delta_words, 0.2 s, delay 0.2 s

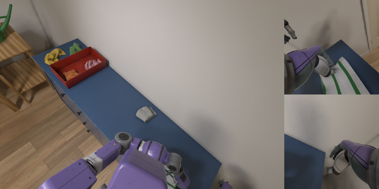R 525 798 -21, 17 98 12, 80 -20 57, 34, tips 15 22 125, 21 71 125, 4 72 125, -13 72 122. L 369 950 -1, 5 100 -5, -73 7 68, 0, tips 16 -36 124, 21 -51 126, 2 -47 125, -12 -47 122. Base. Camera 1000, 14 83 53, 99 -16 0

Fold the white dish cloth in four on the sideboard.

R right 0 tipaway 0 close 1t500500500i500501500r500500500 L left 14 up 28 away 14 tipnear 3 tipright 3t504465482i498524488m503510494r500500500 B500500500
